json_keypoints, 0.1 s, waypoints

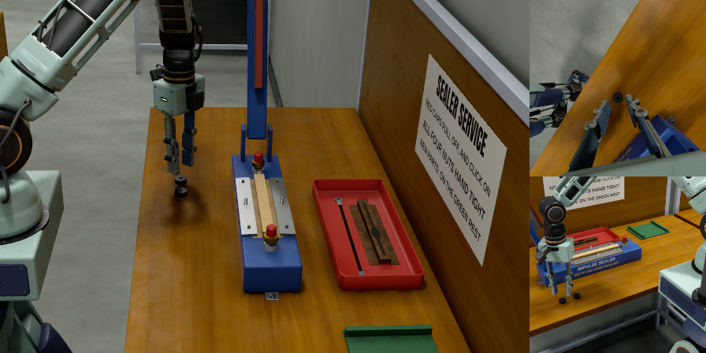R 304 410 57, 1 0 -100, 63 78 0, 36. Base. Camera 324 -1057 806, 9 88 -47, 100 -9 4
{"arm": {"points": [303.0, 410.1, 177.5, 286.2, 388.2, 57.4, 321.3, 431.2, 57.5]}, "base": [0.0, 0.0, 0.000]}

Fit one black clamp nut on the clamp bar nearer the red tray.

{"arm": {"points": [302.2, 410.9, 175.2, 285.9, 389.7, 55.0, 320.3, 432.6, 55.3]}, "base": [0.5, 0.4, 0.000]}
